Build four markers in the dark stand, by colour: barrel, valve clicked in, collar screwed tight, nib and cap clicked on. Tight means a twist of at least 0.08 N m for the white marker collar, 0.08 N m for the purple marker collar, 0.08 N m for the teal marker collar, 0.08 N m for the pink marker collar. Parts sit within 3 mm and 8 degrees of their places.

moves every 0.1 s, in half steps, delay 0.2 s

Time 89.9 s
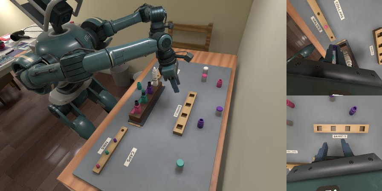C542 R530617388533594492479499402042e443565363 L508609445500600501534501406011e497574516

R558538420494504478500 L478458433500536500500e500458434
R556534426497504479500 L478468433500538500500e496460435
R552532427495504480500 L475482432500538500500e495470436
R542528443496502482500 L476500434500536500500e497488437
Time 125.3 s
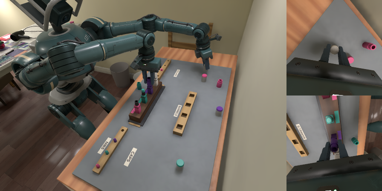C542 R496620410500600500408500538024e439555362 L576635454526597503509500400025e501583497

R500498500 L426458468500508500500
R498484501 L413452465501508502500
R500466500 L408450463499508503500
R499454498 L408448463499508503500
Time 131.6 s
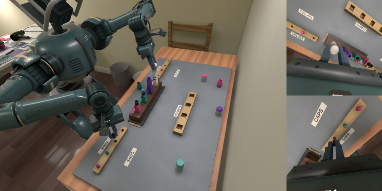C542 R459632347500600500409500458010e389569319 L504609424526597496486500401025e497565500

R516480526500490500500
R527466545500484500500
R537454560500478500500 L500498500
R542446571500474500500 L500484500
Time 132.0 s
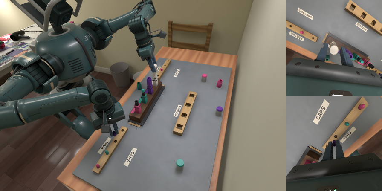C542 R461629350500600500411500454010e394567320 L504611424526597496486500401039e498565500

R543444573500474500500e562462538 L501470502500500500490
R544446575500472500500e561462542 L500458504500502500500
R546450576500472500500e563468546 L503458512501504502500
R548458579502472499500e565476549 L511474539502508508500
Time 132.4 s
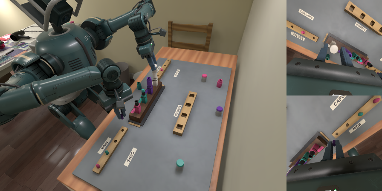C542 R470618365500600500422500438010e407559328 L504606424526597496486500401029e497563501

R550466583502470499500 L518496567502514514500
R551474586500468500500 L519524579503516516500e496526577
R552478588500468500500 L518548577504516514500e493530574
R552480588502468499500 L518566571506516513500e493542570
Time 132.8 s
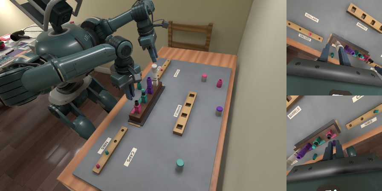C542 R480609382500600500437500422010e421555340 L506602434519598496478500402029e496565512

R551482586502468499500 L516576568506514513500e492548563
R550484583499470498500 L516580563503512512500e489544556
R543488573499474498500 L516578563503512512500
R528504546502482499500 L515574561503512512500
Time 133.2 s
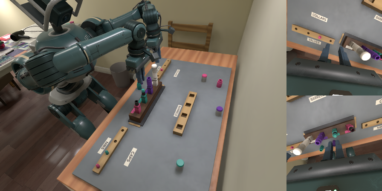C542 R491605401499600500457500410010e435554356 L510617449509600498468501405029e494574526

R515520522502492499500 L513568556504512509500
R505518506 L509554538503510507500
L506536522
R499500498 L502518510
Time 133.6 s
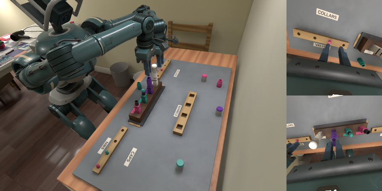C542 R496607410500600500467500405010e439556362 L513632461501600500459500409029e491581534

hold
hold
R500500500 L500500500
L500502500500500500495
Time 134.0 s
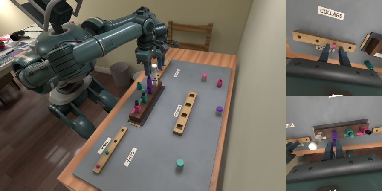C542 R496607410500600500467500405010e439556361 L513635463500600500458500409029e491582535

R500504500 L502510499
R500510500 L502518499
R500514500 L500522500
R500512500 L500520500500500500477
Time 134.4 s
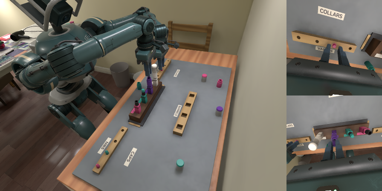C542 R496608410500600500467500406010e439557361 L514637463500600500458500409024e491583535

R500514500 L500512500
R499518498
R499520498
R500518500
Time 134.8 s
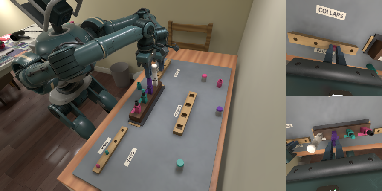C542 R496611410500600500467500406010e439558361 L514640463500600500458500409011e491584535

R500524500
R500530500 L502500499
R500532500 L502490499
L502478499
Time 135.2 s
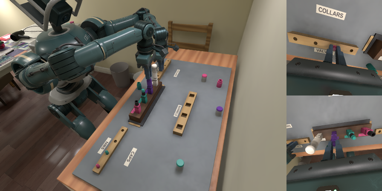C542 R496612410501600500467501406010e439558360 L513640463501600500458500409011e491584535

R499516498 L502466499
R499504498 L502462499
R500492500 L502464499
R500482500 L502470499
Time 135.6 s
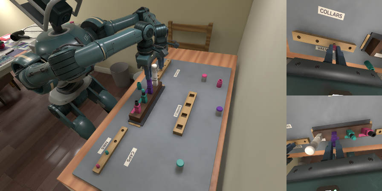C542 R496612410501600500467500406010e439558360 L513634463500600500458500409011e491582535

R500482500 Le499484498
L500496500
hold
hold
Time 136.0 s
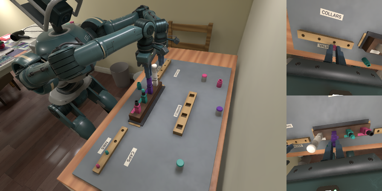C542 R496610410500600500467500406010e439558361 L514630463500600500458500409011e491580535

R498504501
R500510500
R500514500
R500512500500500500513
hold
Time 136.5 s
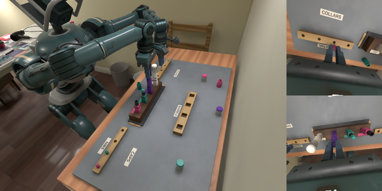C542 R496611410500600500467500406010e439558361 L514630463500600500458500409011e491580535

R500502500
hold
R500498500 L499498498
R500484500 L495488489500502500500
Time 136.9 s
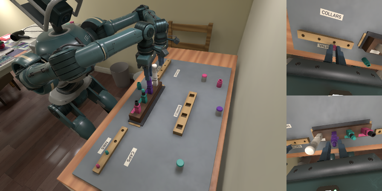C542 R496612410500600500467500406023e439559360 L514630463500600500458500409011e491580535

R499470498500500500505 L491474476
R493462490 L484454457500504500500
R486464475 L479440441500506500500
R472478449500502500500 L474430430500506500500
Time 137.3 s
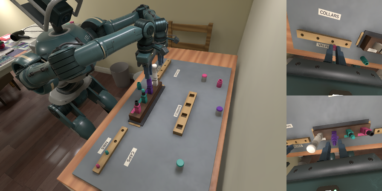C542 R496608409500600500467500406028e438556360 L512626460500600500457500410011e492577530

R458496425 L473428429500506500500
R451516415501504502500 L473426429500506500500
R451528413e443508425 L473426427500508500500
R451532415500504500500 L473432427500508500500
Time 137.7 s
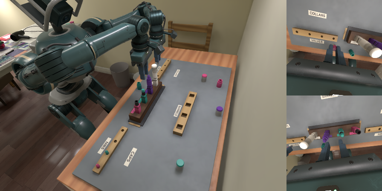C542 R489605397500600500466500406028e429556348 L507611445500600500453500412011e496570516

R449530414 L471438423500508500500e498456419
R449532414498504501500 L468462413500508500500e495466414
R451534415499504503500 L465490406500508500500e495482409
R452538416 L465508401500508500500e494494406
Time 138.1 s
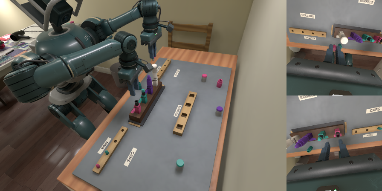C542 R478611379501600500464501407028e416559333 L501597429500600501448501415011e496561499

R451540415500502500500 L464516400500508500500e487496407
R452540416500504500500 L463522401497510499500
R453540418 L464526404497510499500
R453544418498504501500 L465532406500508500500
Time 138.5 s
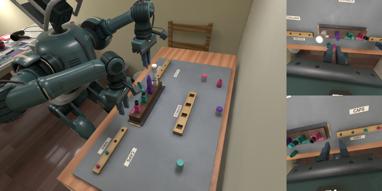C542 R468619361500600500461500408028e401565323 L493599408500600501443501418011e494560479

R453544418 L465536406500508500500
R455540422500504500500 L468538411499508498500e464516418
R458538429 L470538421497508499500e463512431
R469532448 L480536448
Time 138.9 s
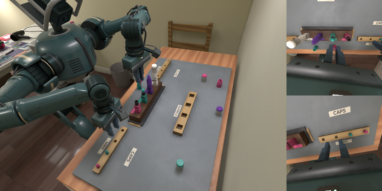C542 R458628343500600500459500409028e386573317 L485606388500600501437501422011e487564459

R481524469 L492534477500502500500
R494512487 L500520496
hold
R500500500 L500500500
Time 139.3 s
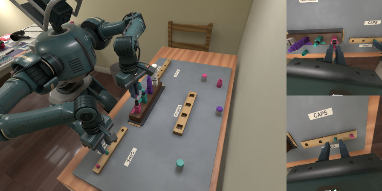C542 R453634334500600500458500409028e380576316 L482613379500600501435501424011e484567453

hold
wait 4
L501500502
hold
hold
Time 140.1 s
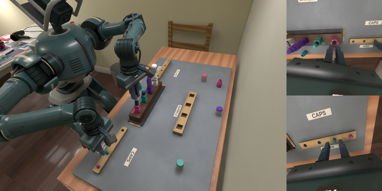C542 R453635334500600500458500409028e380576316 L482614379500600501435501424011e484567453

hold
L498506501
L497510499
L497514499
L500516500
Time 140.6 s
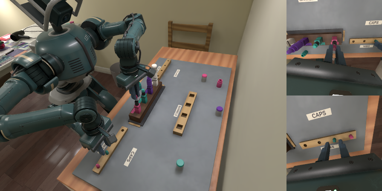C542 R453635334500600500458500409028e380576316 L482614379500600501435501424011e485568453

L500518500
L500520500
L500524500
L501524502
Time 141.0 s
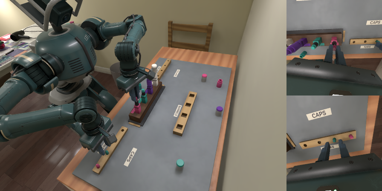C542 R453635334500600500458500409028e380576316 L481617379500600501435501424011e485569453

L500530500
L500530500
L500528500
hold
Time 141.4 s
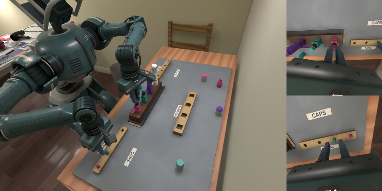C542 R452635334500600500458500409028e380576316 L481619379501600500435500424011e486570453

hold
L501518502
L501510502501500502513
L501508502
L500508500
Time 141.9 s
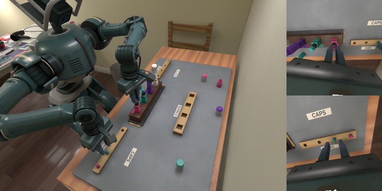C542 R452635334500600500458500409028e380576316 L481619379501600500435500424011e486571454

hold
L499500498502494499500
L500498500500456500500e497490499
L500498500499412498500
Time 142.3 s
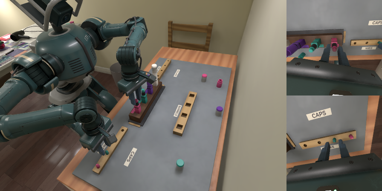C542 R453635334500600500458500409028e380576316 L481620379500600500435500424024e486571454

L501500502499390498500
L500500500500388500500e497488499
L502500499500388500500
L500496500500396500500
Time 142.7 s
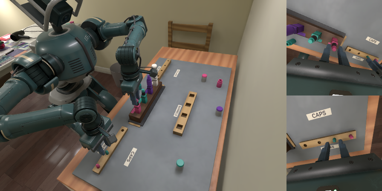C542 R453635334500600500458500409028e380576316 L481620379500600500492500400024e485569454

L501484502500432500500
L499468503500472500518e494476501
L500466509500488500500
L499472518502484499500
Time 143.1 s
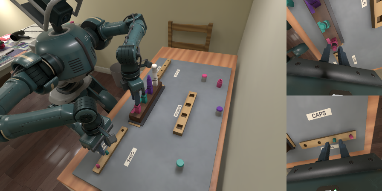C542 R453635334500600500458500409028e380576316 L482618379500600500551500414024e485566454

L500480529500474500500
L499484536500466500500
L499486540500464500500
L498488543500462500500
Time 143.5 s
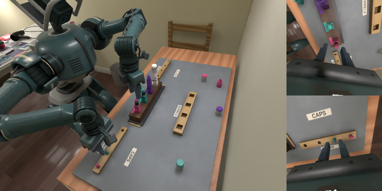C542 R453635334500600500458500409028e380576316 L481612383500600500563500422042e487562459

L498488543500462500500e512480541
L499488540501462502500e509480538
L499488540501462502500e507480539
L500490542502462499500
